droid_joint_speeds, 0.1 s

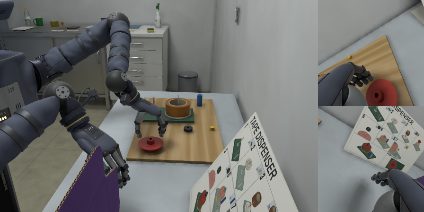R joints 78 27 -65 110 -131 102 -110, 539 -61 118, 0 0 -100, 100 0 0, 96, tips 15 -12 123, 21 106 124, 4 106 125, -13 107 122, -28 104 102. L joints -50 141 44 120 71 -73 115, 515 234 75, 0 0 -100, -81 -58 0, 60, tips 15 -9 124, 21 -84 125, 4 -85 125, -12 -85 122, -28 -87 109. Torso joints 554. Base. Camera 918 -534 556, -40 83 -40, 90 43 -1

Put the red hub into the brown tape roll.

[0.00, 0.00, 0.00, 0.01, 0.00, 0.01, 0.01, 0.00, 0.000, 0.000, 0.000, 0.000, 0.000, 0.000, 0.000, 0.000, 0.000, 0.000, 0.000, 0.000, 0.000, 0.000, 0.000, -0.13, 0.04, -0.06, -0.01, -0.15, 0.06, 0.13, 0.54, 0.000, 0.000, 0.000, 0.000, -0.012, 0.000, 0.000, 0.000, 0.000, 0.000, 0.000, 0.000, 0.000, 0.000, 0.000, 0.000, 0.000, 0.000, 0.00]
